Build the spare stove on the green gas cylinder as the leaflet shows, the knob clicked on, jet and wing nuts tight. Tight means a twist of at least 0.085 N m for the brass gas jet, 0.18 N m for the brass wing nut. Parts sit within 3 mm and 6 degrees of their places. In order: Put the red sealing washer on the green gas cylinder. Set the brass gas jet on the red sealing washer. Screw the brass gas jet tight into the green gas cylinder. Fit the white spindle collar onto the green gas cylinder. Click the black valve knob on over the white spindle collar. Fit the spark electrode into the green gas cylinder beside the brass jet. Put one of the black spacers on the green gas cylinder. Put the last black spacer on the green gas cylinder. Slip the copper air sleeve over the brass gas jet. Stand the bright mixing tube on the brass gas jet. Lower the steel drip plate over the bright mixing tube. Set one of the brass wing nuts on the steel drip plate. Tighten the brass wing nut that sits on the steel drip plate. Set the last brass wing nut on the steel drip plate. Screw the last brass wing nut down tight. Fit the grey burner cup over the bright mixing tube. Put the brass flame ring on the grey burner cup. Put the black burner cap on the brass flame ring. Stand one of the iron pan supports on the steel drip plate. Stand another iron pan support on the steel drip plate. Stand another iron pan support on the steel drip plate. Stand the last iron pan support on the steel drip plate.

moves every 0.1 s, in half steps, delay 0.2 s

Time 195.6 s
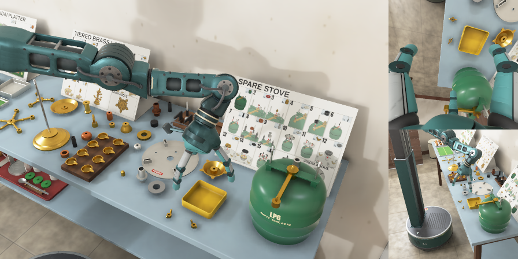C536 R504671438500600500575500566148t500416653i573542653m427542653e452600450

hold
R500504507499492502500t500506500i495497500m505497500
R499512518501478503500t500512500i490494500m510494500e495524516
R498522536501466505500t500511500i490494500m510494500e483550525
R492532553500460504500t500509500i491495500m509495500e479566539
R486538575501456505500t500506500i491495500m509495500
R477542591502452508500t500505500i491495500m509495500
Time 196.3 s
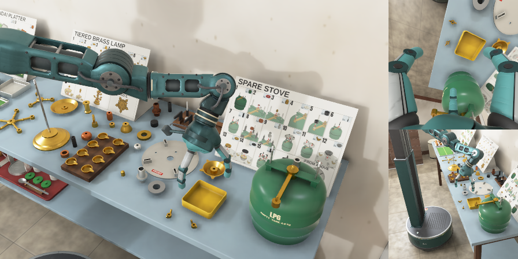C536 R503674443497600500562501579128t500427653i563536653m437536653e451605453

R473538586501452505500t500505500i491495500m509495500
R473526570500458496500t500507500i491495500m509495500
R473518558502462489500t500508500i491495500m510495500
R472516556503464490500t500508500i490494500m510494500
R465518572502464492500t500508500i490494500m510494500
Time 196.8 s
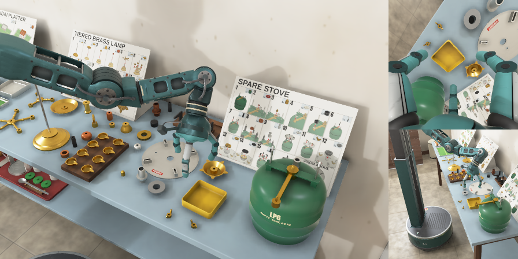C536 R497683464496600499524502597102t500437653i550529653m450529653e441624466

R453520593500462496500t500508500i490494500m510494500
R442518603500456500500t500508500i490494500m510494500
R438514603501450503500t500508500i489494500m511494500
R434510601500450500500t500511500i489494500m511494500
R431504598500452500500t500512500i489493500m511493500
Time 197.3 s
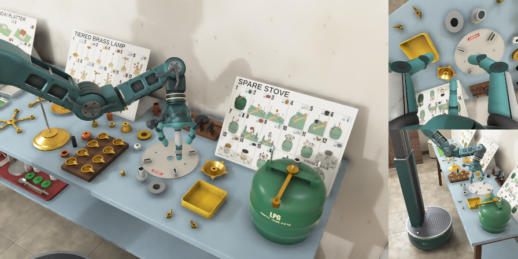C536 R485688487500600500485500599071t500449653i535520653m465520653e425640476

R428500595502452501500t500513500i489493500m511493500
R427500594502454501500t500513499i494497499m506497499
R424498594502456501500t500513499i495497499m505497499
R423494592500458500500t500510499i498499499m502499499
R421492591500460500500t500505498i490494496m510494496
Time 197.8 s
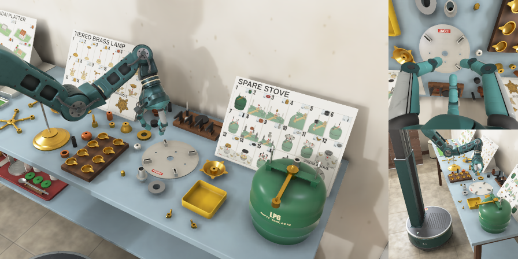C536 R465689514500600500443500582037t500468653i521512653m479512653e409648485

R421492588502462501500t500500501i499500500m501500500
R419490587502466501500t500503501
R417488586502468501500t500509497i492495496m508495496
R417488586501472503500t500501500i502501501m498501501
R417490586499476502500t500500501
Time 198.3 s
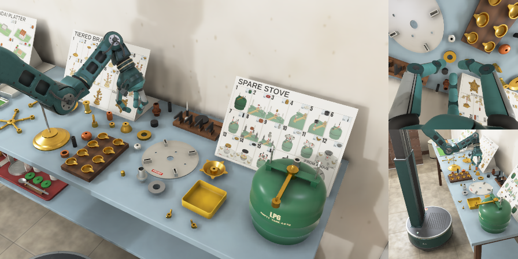C536 R443686539501600500417501556027t500476653i518510652m482510652e397649494

R422490582500480500500
R429492574502484501500
R439496564502490501500
R452500555
R471500534502498501500
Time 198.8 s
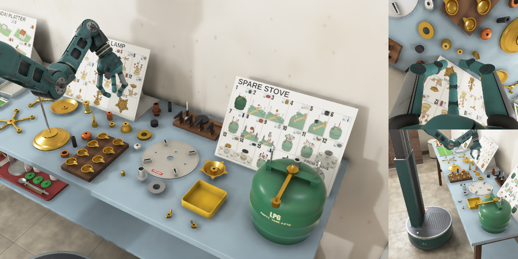C536 R422684560500600499408500539027t500478653i519511652m481511652e387643505

R490500513
hold
hold
hold
hold
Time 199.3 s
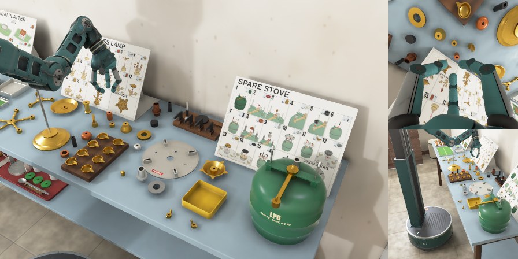C536 R417684567500600500407500538027t500478653i519511652m481511652e384640511

R500502500
R500514500e500514500
R500530500e500532500
R500544500e500544500
R500550500e498546499
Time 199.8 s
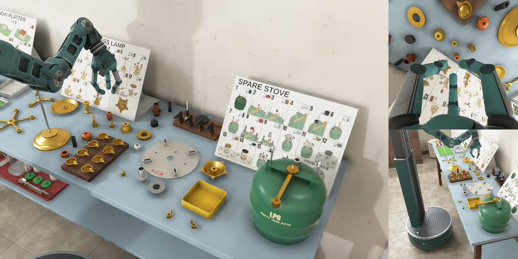C536 R417686567500600500407500538027t500478653i519511652m481511652e384641510

R500550500e498544499
R500542500e500542500
R500528500e499538502
R500512500e499522502
hold
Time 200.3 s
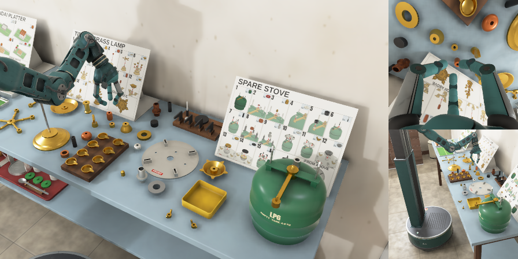C536 R416699567500600500407500538027t500478653i519511652m481511652e384653510

hold
hold
hold
hold
B500500494
B500500484
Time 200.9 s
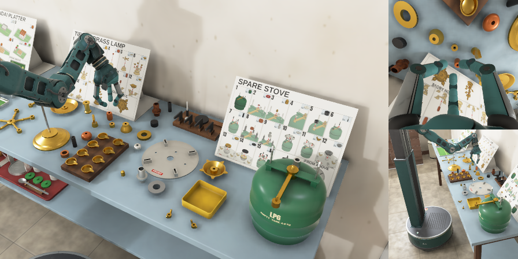C536 R416700567500600500407500538027t500478653i519511652m481511652e384655511

B500500472
R504500497 B499500461
B499500451
B499500443
B499500436
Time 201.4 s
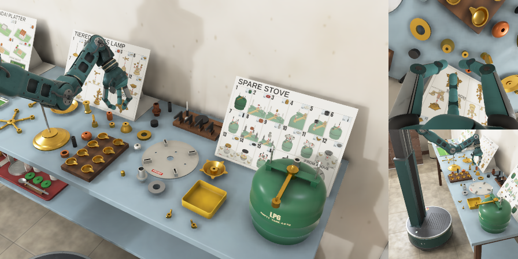C536 R429700560500600500411500547027t500478653i519511652m481511652e390655508

B499500430
R501500498 B499500426
B499500423
B499500422
B499500423
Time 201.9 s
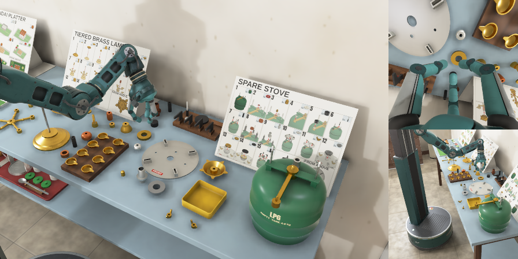C536 R457700536500600500426500568027t500478653i519511652m481511652e405655497

R500500500 B499500425
B499500429
B499500436
B499500443
B499500451
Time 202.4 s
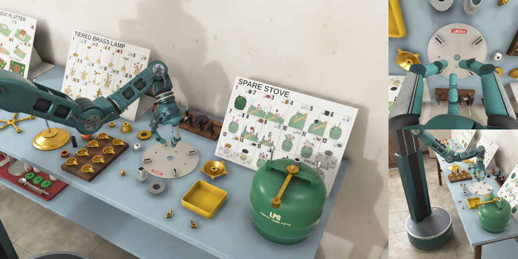C536 R480700503500600500448500586027t500478653i519511652m481511652e420656479

R498500502 B499500461
B500500472
R499500502 B500500483
R499500502 B501500495
B508500509
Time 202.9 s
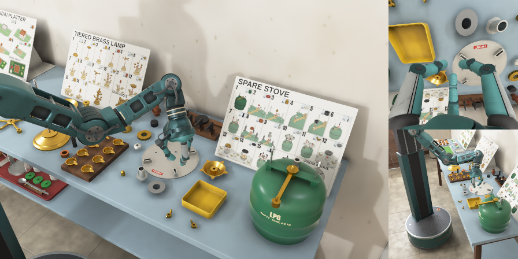C536 R488700483500600500462500593027t500478653i519511652m481511652e425655467

R501500502 B520500525
B532501541
R509506502 B543502555
R507504503 B550503564
R503502504 B555504568
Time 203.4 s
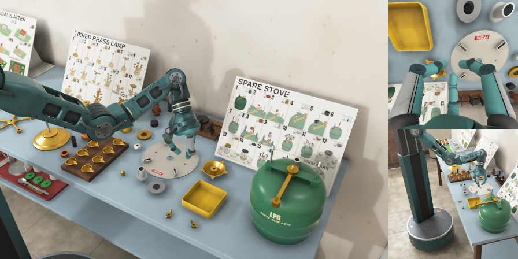C536 R493699494500600500454500589027t500478653i519511652m481511652e431655471

B555504568
B553503563
B546503555
B538502546
B527501532
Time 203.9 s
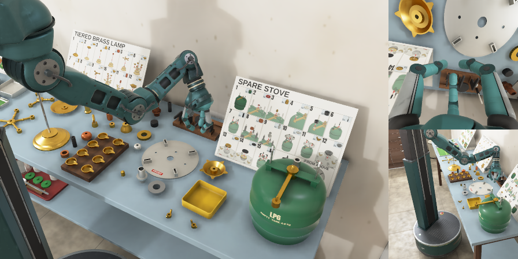C536 R505700529500600500434500575027t500478653i519511652m481511652e449655491

R496496498 B514501516
R497496493
hold
hold
hold
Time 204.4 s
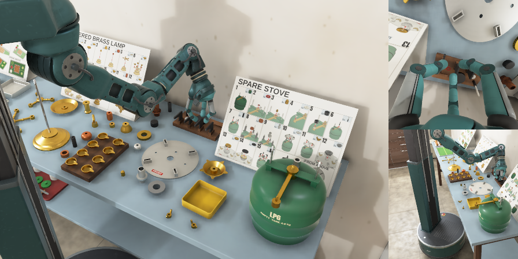C536 R506700540500600500428500569027t500478653i519511652m481511652e456655500

hold
hold
hold
R500500500500498500500
R510504514500488500500
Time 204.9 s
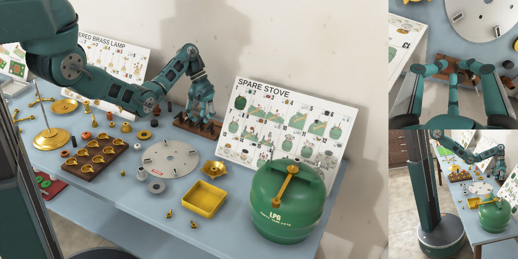C536 R506700540500600500428500569027t500478653i519511652m481511652e456656500

R522512530500476500500
R530520541500466500500
R532526543500462500500
R527528535502464498500
R520528525502470498500
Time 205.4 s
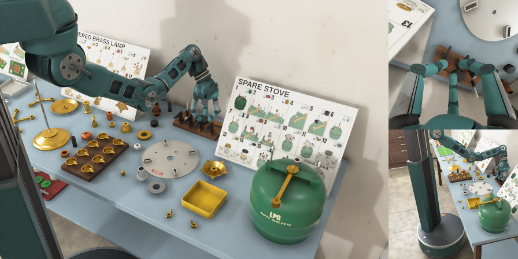C536 R511703547499600499415500553027t500478653i519511652m481511652e457652503

R513528518502476498500
R510524516502484498500
R505516509500492498500
hold
R500500500
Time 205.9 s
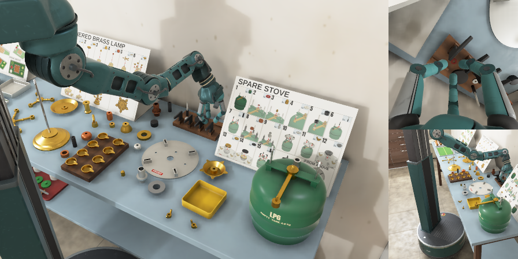C536 R515710553500600500406500533027t500478653i519511652m481511652e460648505

R500500498502500500500
hold
hold
hold
R496508501498490500500
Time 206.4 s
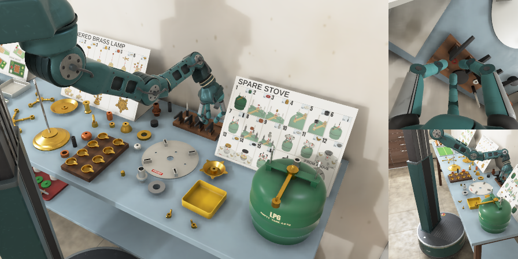C536 R516711553500600501405500532027t500478653i519511652m481511652e460648505

R494516501498482500500
R496526499
R498534500500496500500
R500536500
R500528500
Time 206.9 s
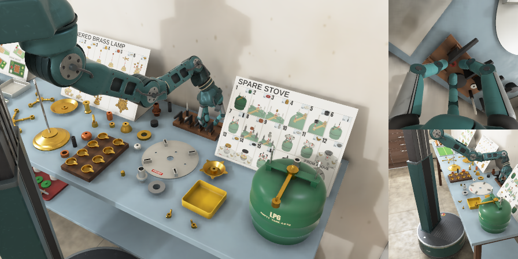C536 R515715553500600499403500524027t500478653i519511652m481511652e459649504

R502516500
hold
hold
Rt500503500i498499500m502499500
Rt500505500i496498500m504498500
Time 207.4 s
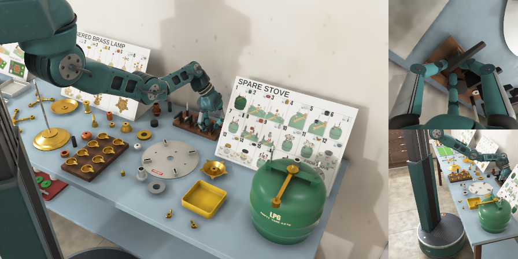C536 R515720553501600500403501524026t500479653i519511652m481511652e460647506

Rt500505500
Rt500505500i496498500m504498500
Rt500505500i496498500m504498500
Rt500505500i496498500m504498500
Rt500505500i496498500m504498500
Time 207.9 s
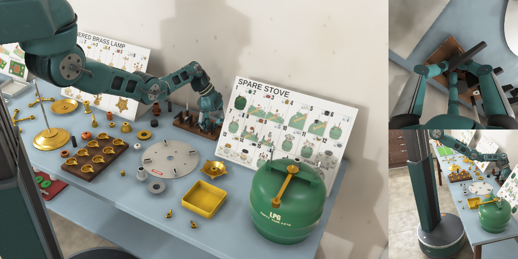C536 R515720553501600500403501524017t500484653i515509652m485508652e460647506

Rt500505500i496498500m504498500
Rt500505500i496498500m504498500
Rt500501499i499499499m501499499
Rt500507496i491495495m509495495
Rt500508496i490494495m510494495
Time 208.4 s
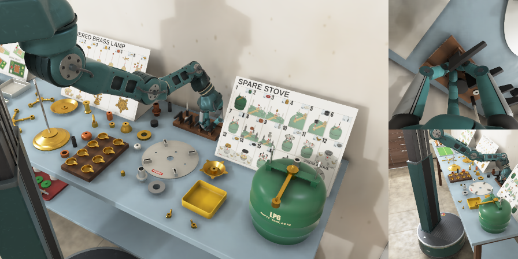C536 R515720553501600500403501524006t500491653i511506653m489506653e460647506

Rt500508497i489494495m510494495
Rt500508496i489494494m511494494
Ri488493493m512493493
R498502498t500509495i487492492m513492492
R498496498t500510494i486492491m514492491
R498492500t500511494i485491491m515491491
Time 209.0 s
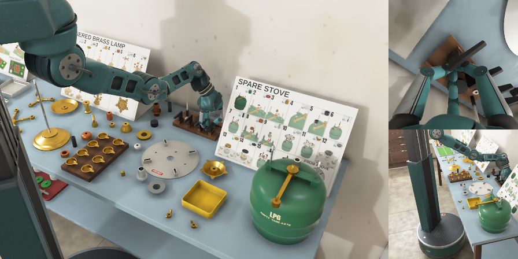C536 R515720553501600500403501524002t500493652i510505652m491505652e460647506

R500486500i484491490m516491490
R500482500t500512493i483490489m517490489
R500480498t500513493i482489488m518490488
R500482500t500514492i481489487m519489487
R500484500t500515491i480488486m520488486
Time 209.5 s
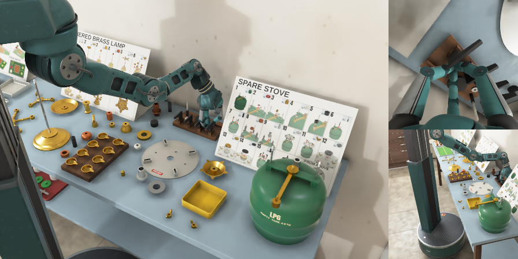C536 R515717553500600500403500524002t500493652i509505652m491505652e459649505

R500490500
hold
hold
R500482500
R498460498502502500500
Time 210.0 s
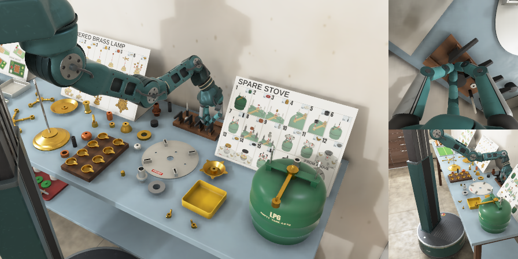C536 R515714553500600499403500524002t500493652i509505652m491505652e459649504

R497440493502502498500
R498426488502502498500
R498412475502504498500
R498406459502508498500
R504410438503510496500
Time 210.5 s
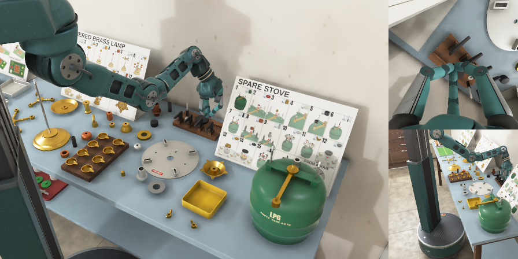C536 R514701552501600501403501525002t500493652i509505652m491505652e458652502

R511420419503512496500
R523438404500514500500
R536454398498516500500
R549466396498516502500
R558470400498516502500
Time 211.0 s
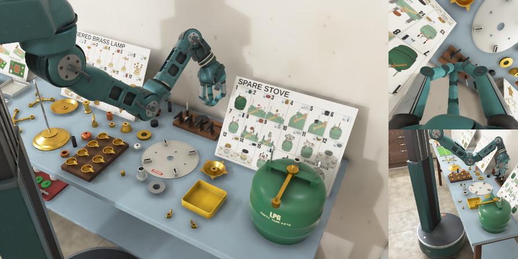C536 R517679534505600504406503535002t500493652i509505652m491505652e460656495

R563472405498518502500
R567474407495518503500
R571474408495518503500
R573474410497518504500
R572474412497520504500
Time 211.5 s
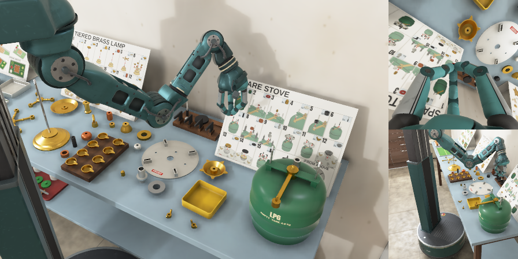C536 R532670507503600502413502549002t500493652i509505652m491505652e472654485

R573472410497522504500
R569474408500524502500
R565476405500528500500
R562478402498530498500
R554480399498532498500
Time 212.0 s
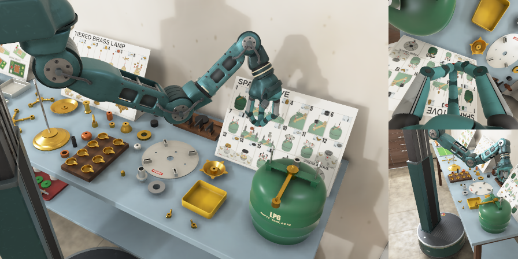C536 R552663482499600500425499566002t500493652i509505652m491505652e487642475

R544488402500534500500
R531496406500536500500
R521506418498536498500
R512514433498534498500
R506518448500530500500
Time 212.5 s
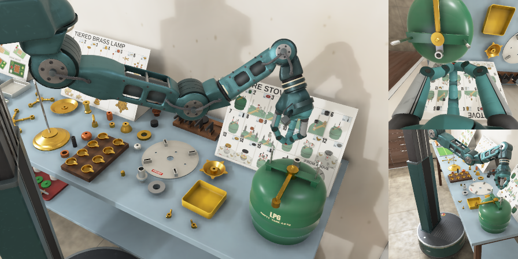C536 R565659455499600500449499586002t500493652i509505652m491505652e498630461

R504518464500526500500
R503514482498516500500
hold
hold
hold
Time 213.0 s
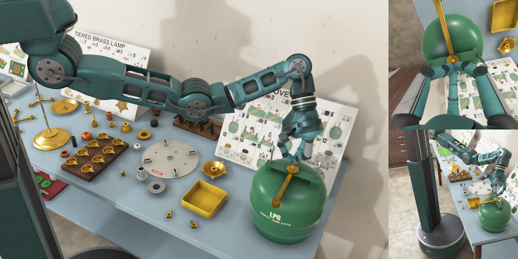C536 R567664442499600500472500596002t500493652i509505652m491505652e500626455

hold
hold
R498506500500500498500
R496512497502500498500
R496518497
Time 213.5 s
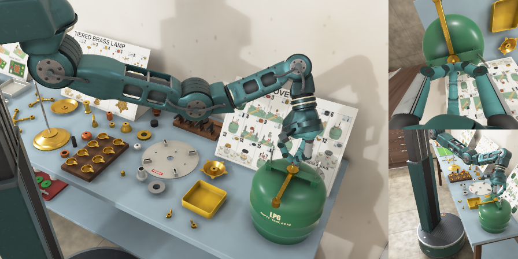C536 R567664442500600500472500596002t500493652i509505652m491505652e500626455

R498516500
R500510500
hold
hold
hold
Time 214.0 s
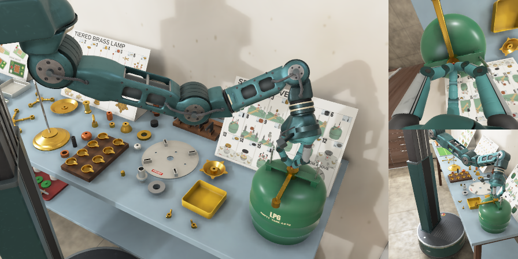C536 R567667442500600501472500596002t500493652i509505652m491505652e499628455

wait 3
R498498500
hold
hold
R498504500
R498506500
R498506500
hold
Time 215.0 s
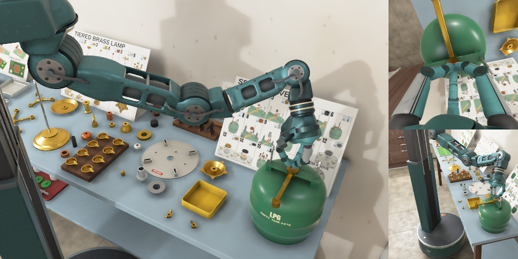C536 R567667442500600500472500596002t500493652i509505652m491505652e499629455

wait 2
Rt500512493i482490488m517490488
Rt500502497i493496494m507496494
R498500500t500490500i505503499m495503499
Rt500486501i509505501m491505501
Rt500486502i511506502m489506501
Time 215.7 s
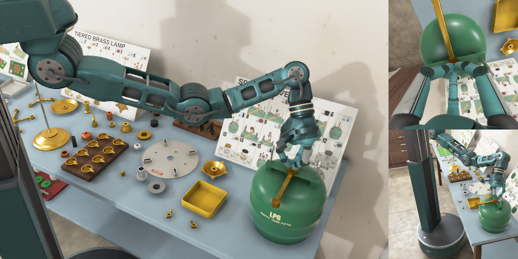C536 R567668442500600501472500596002t500493652i509505652m491505652e499629455

R500498500t500493501m493504501
Ri503502500
hold
R500490500500498500500
R500476502498496500500
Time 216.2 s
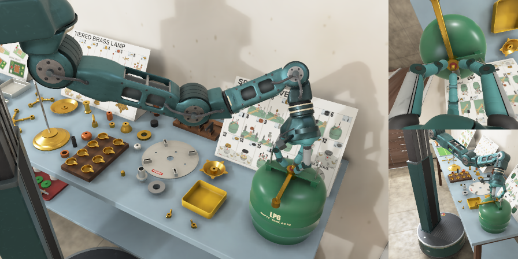C536 R567668441500600500472500596027t500479652i519511652m481511652e498629455

R500462510496488499500
R502450527492474501500
R490454549490464502500
R473470571490458502500
R451494581490456502500
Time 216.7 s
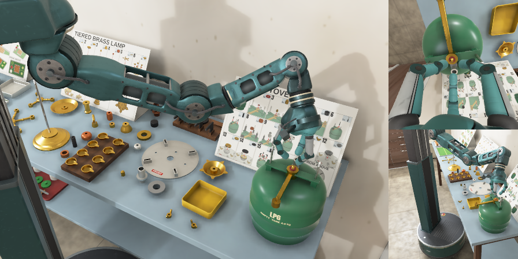C536 R567660444500600497462503593027t500478652i519511652m481511652e499628457

R431516582492458501500
R414532574496462501500
R405540564496466501500
R400546555498470502500
R397550549498472502500
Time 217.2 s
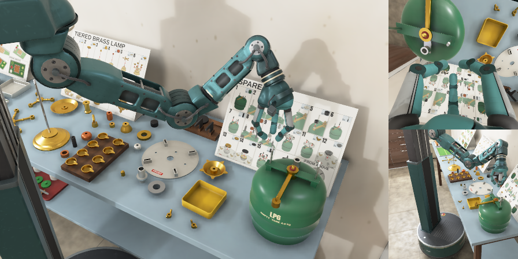C536 R552660464502599489430509571027t500478652i519511652m481511652e488644469

R396552543500474502500
R395552538500476502500
R395552534500476502500
R394554530502476502500
R392554528502474502500
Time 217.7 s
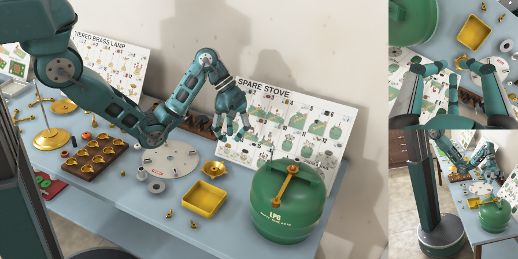C536 R524673477506599488414511549027t500478652i519511652m481511652e464665472

R393552524502474502500
R391552522502474502500
R392552520502474502500
R390550517504472503500
R390548517503470505500
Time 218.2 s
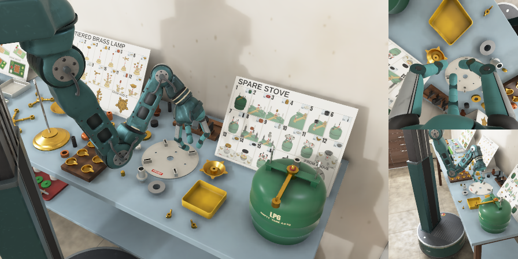C536 R495687485508599490404511526027t500478652i519511652m481511652e437678465

R388546515503468505500
R389544511505466505500
R391542509505464507500
R400536507505462509500
R412530507503462509500
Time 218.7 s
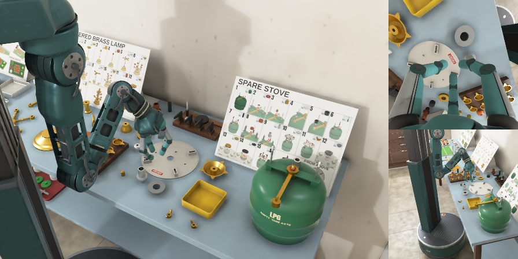C536 R464700489509600495400509497027t500478652i519511652m481511652e416681443

R424524506503462509500
R438516507502464510500
R454510507502466510500
R472506508503474509500
R487502504501488504500
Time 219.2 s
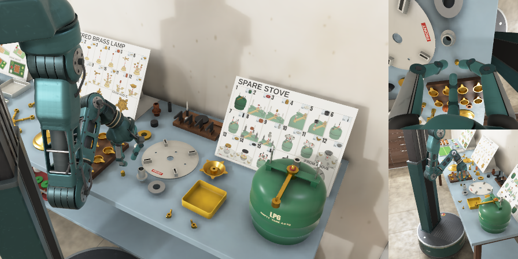C536 R441707490503600499407503462027t500478652i519511652m481511652e417678425

hold
hold
hold
hold
hold
hold
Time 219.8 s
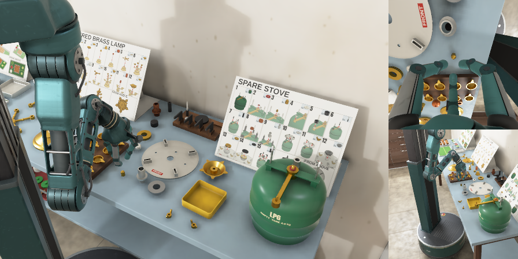C536 R437708491500600500412500452027t500478652i519511652m481511652e418677423

R502502500
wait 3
R500512498498504500500
R500526498498508500500
R500536498
R500538498
